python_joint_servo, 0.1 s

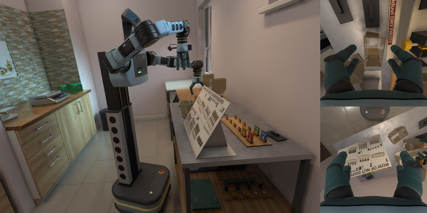R joints 116 20 -90 95 115 -96 -14, 412 -18 402, 0 0 -100, 0 100 0, 112, tips 19 -66 131, 19 66 131, -19 66 131, -19 -66 131. L joints 61 66 -70 107 -102 87 54, 451 303 162, 0 -2 -100, 97 26 0, 74, tips 19 45 131, 19 -45 131, -19 -45 131, -19 45 131. Torso joints 752. Base. Camera 633 -1050 494, -34 89 -30, 94 33 -9
right.servo_j([2.029, 0.352, -1.578, 1.652, 2.012, -1.684, -0.246])
right.gripper.move(0.112)
right.move_thumb(0.019, -0.066, 0.131)
right.move_index(0.019, 0.066, 0.131)
right.move_middle(-0.019, 0.066, 0.131)
right.move_ring(-0.019, -0.066, 0.131)
left.servo_j([1.073, 1.151, -1.219, 1.862, -1.780, 1.512, 0.939])
left.gripper.move(0.074)
left.move_thumb(0.019, 0.045, 0.131)
left.move_index(0.019, -0.045, 0.131)
left.move_middle(-0.019, -0.045, 0.131)
left.move_ring(-0.019, 0.045, 0.131)
torso.move(0.752)
base.move(0.000, 0.000, 0.000)

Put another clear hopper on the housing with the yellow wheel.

right.servo_j([2.030, 0.351, -1.578, 1.653, 2.013, -1.684, -0.245])
left.servo_j([1.102, 1.089, -1.249, 1.842, -1.801, 1.531, 0.950])
